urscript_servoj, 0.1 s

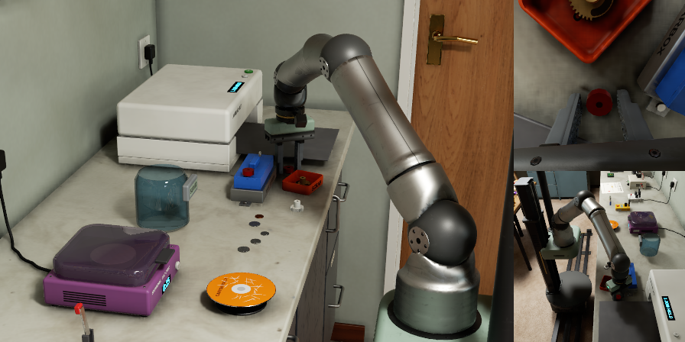R joints 45 46 -18 72 14 65 -6, 399 -522 14, 0 0 -100, 85 53 0, 35. Torso joints 370. Camera 77 1369 752, 19 -91 -36, -98 -21 1
servoj([0.7869, 0.8005, -0.3164, 1.2519, 0.2490, 1.1276, -0.1039])
rq_move(173)
set_torso([0.370])

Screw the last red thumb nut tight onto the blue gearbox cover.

rq_move(254)
